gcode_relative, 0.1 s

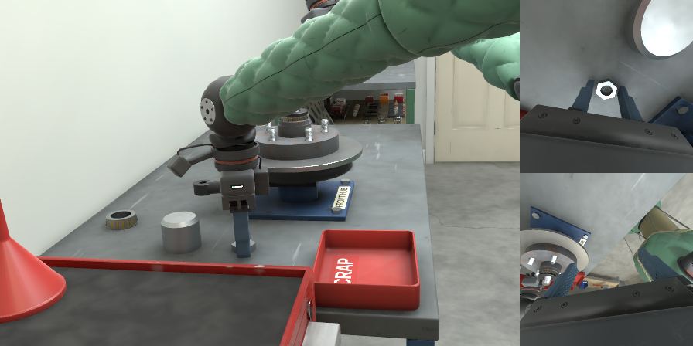R 522 -260 218, -19 39 -90, -90 -44 0, 110. L 776 90 13, 0 0 -100, -9 -100 0, 43. Camera 827 935 373, -9 -95 -29, -99 12 -7

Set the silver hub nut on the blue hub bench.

T1 G91 G1 X0.0 Y0.1 Z0.0 A0.0 B0.0 C0.0 S110.0
T2 G91 G1 X0.3 Y0.3 Z-0.3 A0.0 B0.0 C0.0 S52.1
